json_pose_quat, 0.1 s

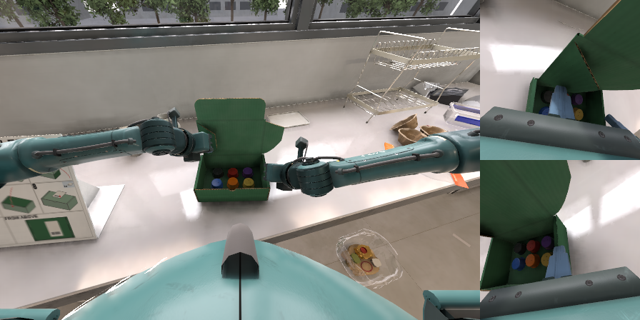R 453 -99 918, 68 26 -69, 12 -96 -24, 0. L 503 106 969, 62 -30 -72, -10 -95 31, 0. Base. Head 0 46. Camera 108 0 1325, 70 0 -72, 0 -100 0
{"right": {"position": [0.453, -0.099, 0.918], "rotation": [0.135, -0.920, -0.011, -0.369], "gripper": 0.000}, "left": {"position": [0.503, 0.106, 0.969], "rotation": [0.164, 0.928, 0.004, 0.335], "gripper": 0.000}, "base": [0.000, 0.000, 0.000], "head": [0.001, 0.800]}

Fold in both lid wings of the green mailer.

{"right": {"position": [0.453, -0.100, 0.908], "rotation": [0.130, -0.924, -0.010, -0.359]}, "left": {"position": [0.529, 0.095, 0.969], "rotation": [0.126, 0.920, 0.002, 0.370]}}
